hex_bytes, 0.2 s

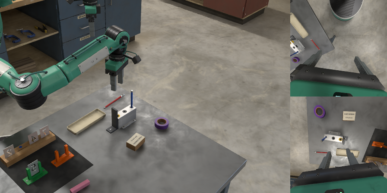R -83 774 1159, -1 100 -1, -39 -1 -92, 50. L -224 688 1494, 0 100 0, -18 0 98, 110. Camera 983, 2 58 81, 100 -4 0

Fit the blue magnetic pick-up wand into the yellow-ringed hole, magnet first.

90863175C7E880F7948BD800800800800800800000
